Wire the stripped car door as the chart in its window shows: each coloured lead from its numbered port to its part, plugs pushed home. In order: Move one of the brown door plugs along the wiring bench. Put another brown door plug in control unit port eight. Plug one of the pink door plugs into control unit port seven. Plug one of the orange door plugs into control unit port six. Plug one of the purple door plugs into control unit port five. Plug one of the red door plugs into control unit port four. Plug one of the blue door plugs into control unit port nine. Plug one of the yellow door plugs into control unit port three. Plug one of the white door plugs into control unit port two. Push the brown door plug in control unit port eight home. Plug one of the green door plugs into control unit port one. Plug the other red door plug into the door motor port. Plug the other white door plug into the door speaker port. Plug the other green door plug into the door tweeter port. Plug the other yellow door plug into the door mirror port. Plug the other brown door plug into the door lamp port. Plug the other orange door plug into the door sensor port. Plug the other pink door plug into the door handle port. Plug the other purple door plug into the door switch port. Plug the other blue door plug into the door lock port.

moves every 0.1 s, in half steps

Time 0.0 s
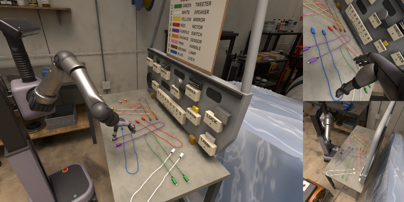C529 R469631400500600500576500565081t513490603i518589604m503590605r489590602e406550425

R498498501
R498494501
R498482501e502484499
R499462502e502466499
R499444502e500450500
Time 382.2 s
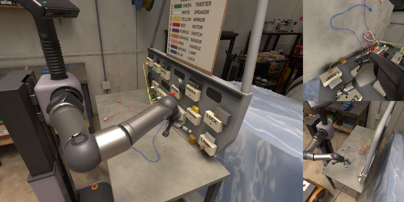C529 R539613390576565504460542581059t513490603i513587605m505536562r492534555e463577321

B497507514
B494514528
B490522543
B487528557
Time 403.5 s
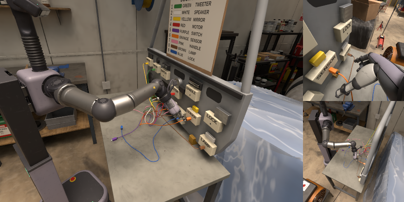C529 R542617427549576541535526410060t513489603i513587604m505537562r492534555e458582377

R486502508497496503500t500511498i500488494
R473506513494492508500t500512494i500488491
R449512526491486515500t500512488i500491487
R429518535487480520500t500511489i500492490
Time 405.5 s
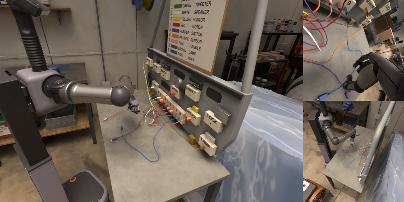C529 R472638460481598495575511434015t514520590i514559592m505537563r492534556e469579404

R398530552469478516500e501454630
R398528552469478516500e489450637
R398528552469478514500e474450645
R398530552469478514500e457454652
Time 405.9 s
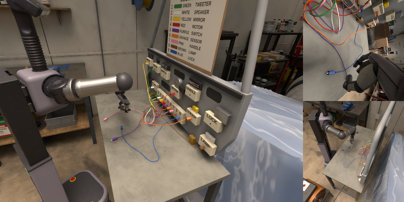C529 R455643468474593475582507443015t514520590i514559592m505537563r492534556e468571427

R397530550468478513500e441462654
R397530550468478513500e424470652
R397530550468478511500e409482648
R397532550468480511500e398500639
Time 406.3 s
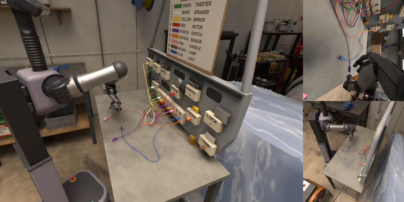C529 R438648476472585454588503453015t514520590i514559592m505537563r492534556e457565453

R403538548469482508500e398522622
R412548544473484507500
R436560531481488505500
R458566519488492503500
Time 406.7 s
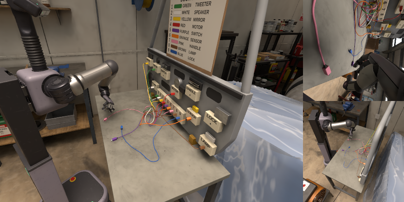C529 R424655483474574438592500462015t514520590i514559592m505537563r492534556e441571471

R479558508
R492544502
R498526499
hold
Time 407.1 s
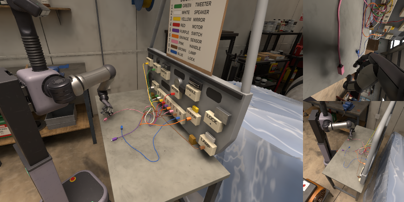C529 R421663484475573436593500463015t514520590i514559592m505537563r492534556e437578475

hold
hold
hold
hold
R497512497e504518499
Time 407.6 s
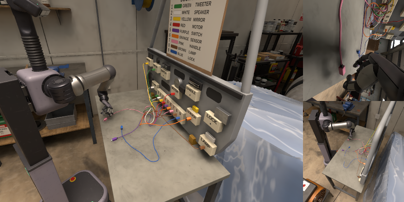C529 R421664484475573436593500463015t514520590i514559592m505537563r492534556e437578475

R497526495499500498500e499526502
R497534495
R497532497
R497524497
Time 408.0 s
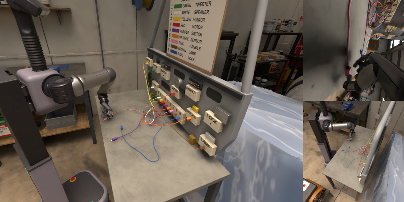C529 R421669483475573436593499463015t514520590i514559592m505537563r492534556e437582475

R497516497
hold
R499504498
hold
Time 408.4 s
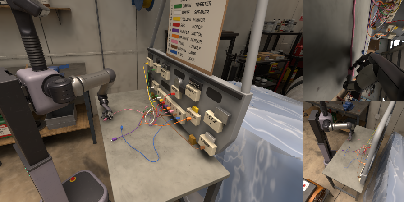C529 R421671483475573436593499463015t514520590i514559592m505537563r492534556e436584475

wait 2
Rt500504500i500496500
Rt501505500i501495500
Ri501495500
Ri500495500
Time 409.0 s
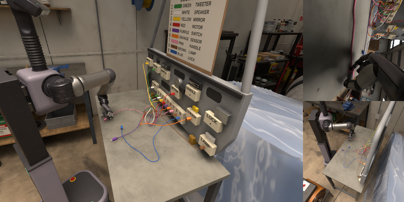C529 R421671483475573436593499463009t515524590i515554592m505536562r492534556e436584475

Rt500502500i500495500
Ri501495500
Rt500502500i501495500
Rt499500500i500499500
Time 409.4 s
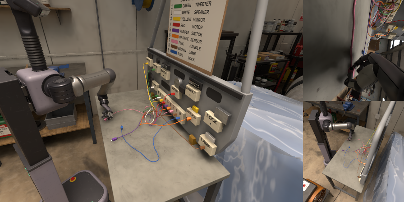C529 R421671483475573436593499463005t515525591i515550592m505536562r492534556e436584475

Rt500507496i501492495m500500499r500500499
Rt502516491i503485489m500500497r500500497
R498498501t503522487i505480485
R498490501m500500497r500500497
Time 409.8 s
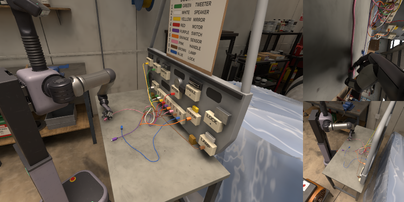C529 R421671483475573436593499463004t515526590i515549592m505536560r492534553e436584475

R498480501t503523486i505479484m500500497
R498462499r500500498
R498450499m500500497r500500498
R498450499498500501500e512468491
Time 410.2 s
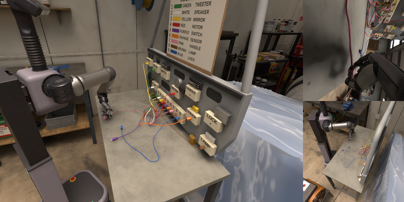C529 R421666483475573436593499463003t515527591i515549592m505537557r492534551e437580475

R500460500m500500498r500500498
R500476500m500500498r500501498
hold
hold
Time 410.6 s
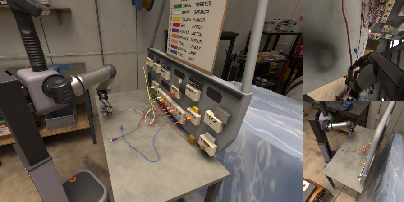C529 R421661483475573436593499463003t515527591i515549592m505537554r492535549e438577474

Rm500501499r500501499
hold
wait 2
R498480499
R498460499e497462497
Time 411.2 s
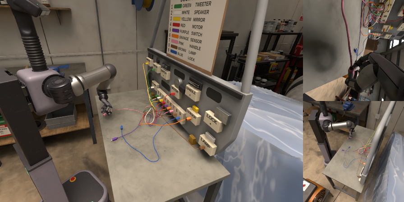C529 R421660483475572436593499463004t515527591i515549592m505538553r492536548e438576474

R498444499e493444496
R498444501
R498458501
hold
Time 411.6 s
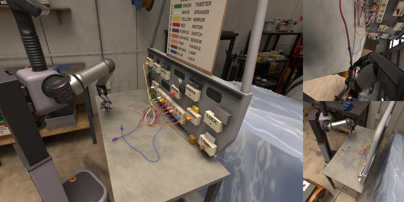C529 R421651483475573436593499463004t515527591i515549592m505538553r492536548e437568473

hold
hold
hold
B499497500
B494489500
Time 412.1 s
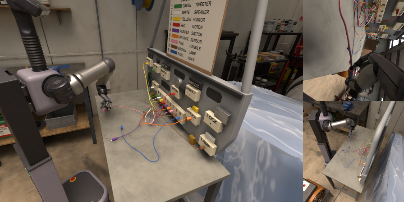C529 R421651483475572436593499463004t515527591i515549592m505538553r492536548e438567472

B487478500
B481466500
B476456500
B472448501
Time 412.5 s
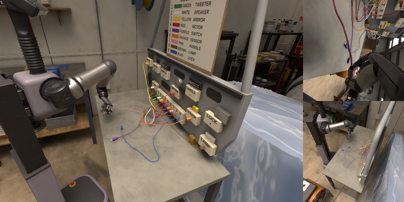C529 R426651470475572436593499463004t515527591i515549592m505538553r492536548e443567459

B469444501
B468443500
B469444500
B471448500
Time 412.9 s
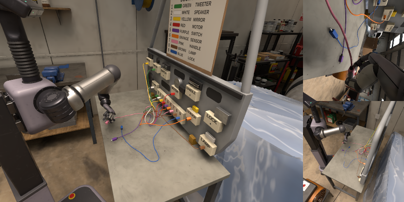C529 R437651444475572436593499463004t515527591i515549592m505538553r492536548e453567434

B475454500
B480463500
B486474501
B492487500
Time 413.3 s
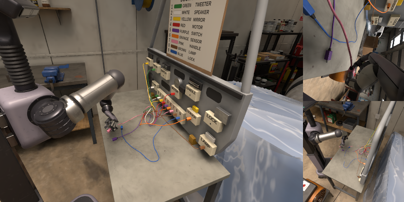C529 R444651427475573436593499463004t515527591i515549592m505538553r492536548e460567418

hold
hold
hold
hold
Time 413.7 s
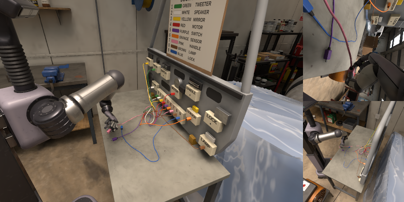C529 R443651427475572435593499463004t515527591i515549592m505538553r492536548e460567417

R501498496
hold
hold
R500498500
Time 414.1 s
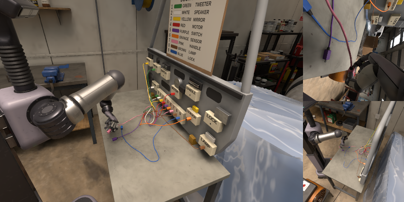C529 R444651427475572436593499463004t515527591i515549592m505538553r492536548e460567416

R506494500500494500500
R515488502500488500500
R528480505501478502500
R539472506501468502500
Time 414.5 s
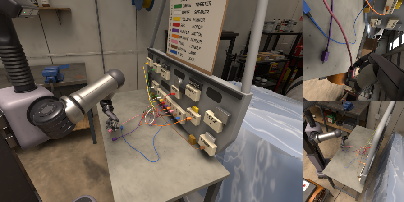C529 R446650427479572434595499468004t515527591i515549592m505538553r492536548e461566416

R547468506501462502500
R552464507501458502500e514462476
R553464507501458502500
R553464507501458504500
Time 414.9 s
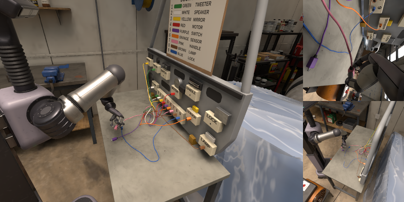C529 R455644428493572431600501491004t515527591i515549592m505538553r492536548e462560412

R553464507501458504500
R553464507499458502500
R553464507499458502500
R553464507499458502500e518464460
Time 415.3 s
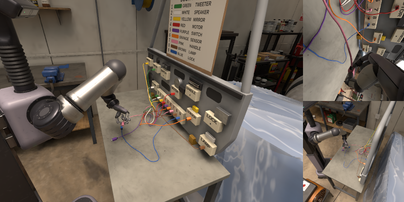C529 R465638429508572431599503515004t515527591i515549592m505538553r492536548e464553407

R553464507501456502500
R553464507501458502500
R555462506501458502500
R553462507499458502500
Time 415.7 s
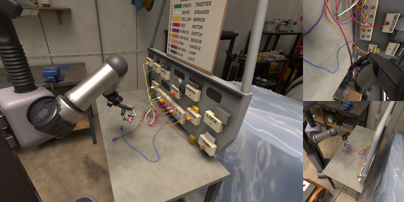C529 R475633431523573435592505539004t515527591i515549592m505538553r492536548e467547400

R553464505499458502500
R553464505499458502500e523474440
R557462506499456502500
R559462505499454502500
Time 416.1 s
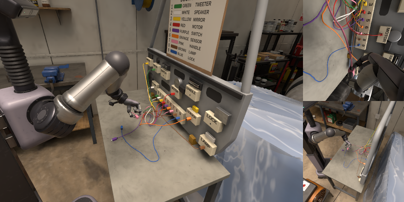C529 R485627432537573442580507560004t515527591i515549592m505538553r492536548e471542390

R561460505499452502500
R559460505499452502500
R557460506496454501500
R557462506496456501500e523496422
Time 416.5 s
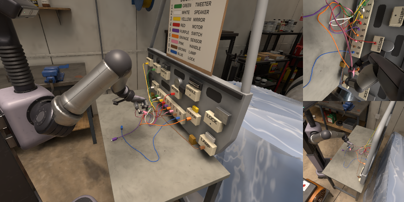C529 R496620433550573454560509579004t515527591i515549592m505538553r492536548e474538377

R555462504496458501500
R555464504498458501500
R555462504498458501500
R555464504498458501500
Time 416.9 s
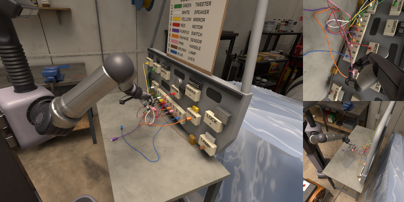C529 R506614434560572466539511591004t515527591i515549592m505538553r492536548e477538364

R555462506498458501500
R555464504496458501500
R555464504496458501500
R555464504496458501500e508518450
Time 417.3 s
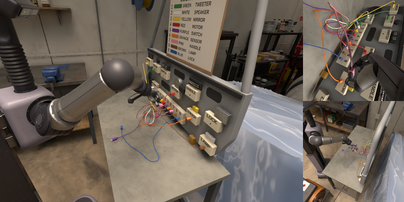C529 R516609435566572480515513598004t515527591i515549592m505538553r492536548e478540354

R557462504498458501500
R557464504498458499500
R557462506498458499500
R557464506498458499500
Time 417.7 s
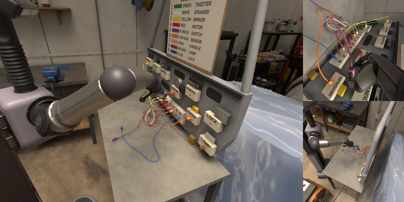C529 R525603436569573495492515598004t515527591i515549592m505538553r492536548e480543348

R560462507498458499500
R562466506498458499500
R564474508498464499500
R563484512499470498500
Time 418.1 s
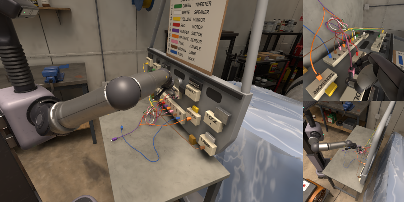C529 R536597438568573510469516594004t515527591i515549592m505538553r492536548e484550346

R561496519499482498500
R556504523499490498500
R545508521
R533508516
